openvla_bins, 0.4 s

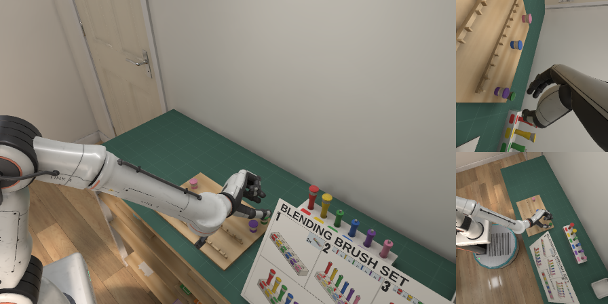R 105 162 1000, 79 31 52, -28 -59 76, 45, tips 21 33 176, 34 100 178, 9 100 177, -14 57 94, -30 55 84. Camera 856, -4 -79 -62

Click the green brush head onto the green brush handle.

113 145 139 127 108 108 84 128 128 128 128 128 128 128 128 128 128 128 128 128 128 128
